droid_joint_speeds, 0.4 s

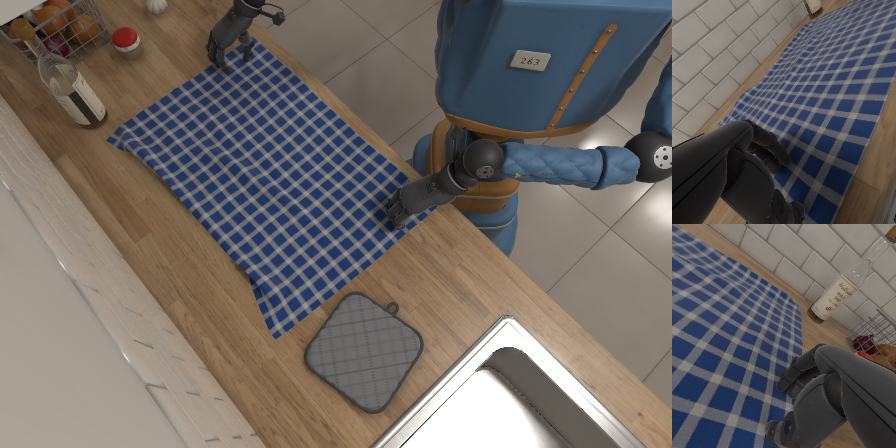R joints -43 6 87 107 56 -67 -13, -39 -682 17, 1 -1 -100, 53 -85 2, 38, tips 17 22 123, 26 75 124, 6 77 124, -15 78 121. L joints 61 -11 -90 81 43 -56 26, 339 -244 17, 0 -1 -100, -34 94 -1, 44, tips 17 -16 123, 26 -77 125, 6 -77 124, -15 -78 121. Torso joints 449. Camera 784 -379 990, -38 -2 -92, -6 100 0

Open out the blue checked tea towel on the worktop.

[-0.04, -0.11, 0.03, 0.04, 0.07, 0.02, -0.07, 0.52, 0.001, -0.005, -0.002, 0.000, 0.000, 0.000, 0.000, 0.000, 0.000, 0.000, 0.000, 0.000, -0.03, 0.10, -0.02, 0.22, -0.09, -0.08, 0.11, 0.54, 0.000, 0.000, 0.000, 0.000, 0.000, 0.000, 0.000, 0.000, 0.000, 0.000, 0.000, 0.000, 0.000]
